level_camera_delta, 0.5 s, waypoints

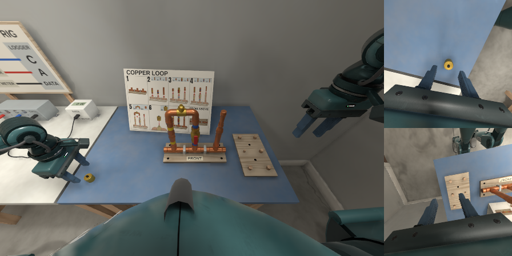R 326 266 241, -2 100 -1, -100 -2 -5, 52. L -395 432 204, 0 100 1, 7 1 -100, 52. Base. Head -4 46. Camera 501, 0 72 69, 100 0 0

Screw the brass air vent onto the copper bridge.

R500500500 L502523499500500500495 B500500500 E500500
